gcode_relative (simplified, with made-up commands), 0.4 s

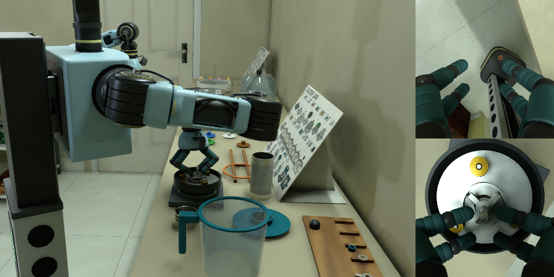R 324 -40 58, 0 -16 -99, -99 17 -3, 21, tips 19 -19 109, 19 19 109, -19 18 109, -19 -18 109. L 289 392 215, 0 0 -100, 47 -88 0, 42, tips 18 29 131, 19 -29 131, -19 -29 131, -19 29 131. Base. Camera -199 -992 521, 48 82 -31, 87 -50 2

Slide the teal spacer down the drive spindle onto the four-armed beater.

T1 G91 G1 X0.9 Y-1.7 Z37.4 A0.0 B0.0 C0.0 S21.1
T2 G91 G1 X0.0 Y0.0 Z0.0 A0.0 B0.0 C0.0 S42.5
